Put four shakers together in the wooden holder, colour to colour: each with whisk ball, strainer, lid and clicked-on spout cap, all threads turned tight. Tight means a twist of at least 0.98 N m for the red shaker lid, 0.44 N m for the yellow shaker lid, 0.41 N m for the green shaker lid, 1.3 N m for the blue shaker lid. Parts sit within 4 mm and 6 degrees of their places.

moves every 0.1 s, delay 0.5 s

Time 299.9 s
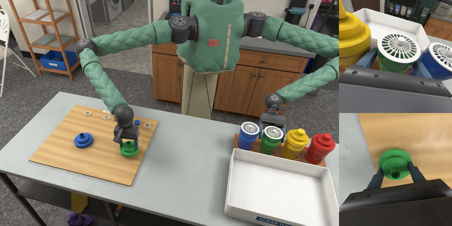C543 R455733443500600499401500513065e392657552 L628720441477535409403500525092e748658543

R550481501500489500500
R551486502500489500500
R552489502500490500500
R552490502500490500500e523502462
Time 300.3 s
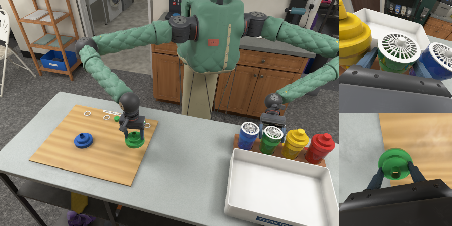C543 R467716443500600500400500510065e395656545 L628720441477535409403500525092e748658543

R553491501500489500500
R552491501500489500500
R551492502500490500500
R551491501500490500500
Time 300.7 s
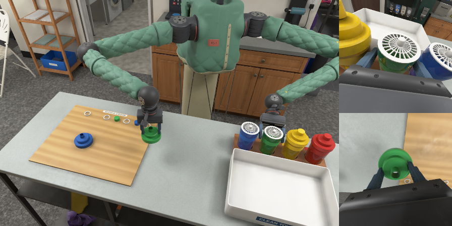C543 R488709443500600500400500494065e402658532 L628720441477535409403500525092e748658543

R551491501500490499500e532502463
R552491502499490499500e535499463
R552490502499490500500
R551491502500490500500
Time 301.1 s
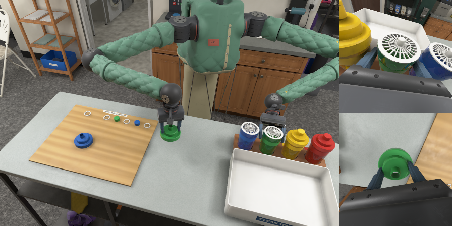C543 R511706443500600500403500478065e412659517 L628721441477535409403500525092e747658542

R552491501500490500500
R552492501500489500500
R552491502500489500500
R552491502500490500500
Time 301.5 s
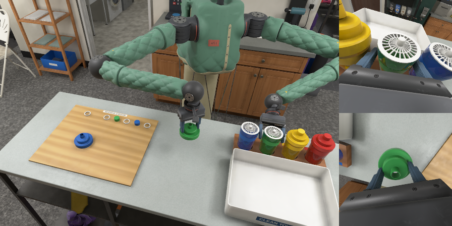C543 R534703442500600500407500463065e426658502 L628720441477535409403500525092e748658543

R552491502499490499500e547497472
R551492502499490499500
R551491501500490500500
R551491501500490500500
